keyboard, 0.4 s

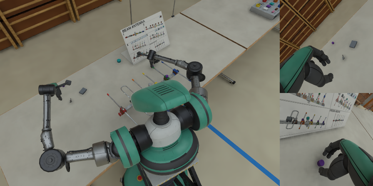R 88 1125 1107, 1 100 0, 32 0 95, 34, tips 16 22 125, 24 71 125, 7 71 125, -10 40 66, -22 39 60. L -494 920 652, 1 100 0, 47 0 -88, 28, tips 15 -25 124, 23 -68 126, 6 -69 125, -10 -40 66, -21 -39 59. Base. Camera 1157, -1 81 59, 100 2 0

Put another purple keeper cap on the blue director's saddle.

R> f13 x7 thumb 0 2 0 index 0 -2 0 middle 0 -2 0 ring 0 1 0
